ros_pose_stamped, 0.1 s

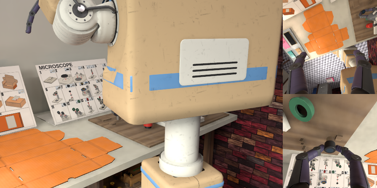R 536 -1 65, 39 21 -90, -48 88 -1, 26, tips 0 -21 146, 0 21 146. L 351 292 438, 0 0 -100, 0 -100 0, 126, tips 0 75 146, 0 -74 147. Base. Camera -620 418 452, 88 -41 -24, -42 -91 1
right_pose: {position: {x: 0.5356, y: -0.0008, z: 0.0654}, orientation: {x: -0.240, y: 0.944, z: 0.053, w: 0.220}}
right_gripper: {position: 0.0255}
right_thumb: {thumb_x: 0.0000, thumb_y: -0.0214, thumb_z: 0.1457}
right_index: {index_x: 0.0000, index_y: 0.0207, index_z: 0.1461}
left_pose: {position: {x: 0.3507, y: 0.2921, z: 0.4377}, orientation: {x: 1.000, y: 0.000, z: -0.001, w: 0.000}}
left_gripper: {position: 0.1261}
left_thumb: {thumb_x: 0.0000, thumb_y: 0.0746, thumb_z: 0.1460}
left_index: {index_x: 0.0000, index_y: -0.0741, index_z: 0.1465}
base: {forward: 0.0000, left: 0.0000, turn_left: 0.000}

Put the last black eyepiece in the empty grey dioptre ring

right_pose: {position: {x: 0.5223, y: -0.0072, z: 0.0977}, orientation: {x: -0.312, y: 0.925, z: 0.040, w: 0.215}}
right_gripper: {position: 0.0108}
right_thumb: {thumb_x: 0.0000, thumb_y: -0.0063, thumb_z: 0.1402}
right_index: {index_x: 0.0000, index_y: -0.0027, index_z: 0.1369}
base: {forward: 0.0001, left: 0.0002, turn_left: 0.000}
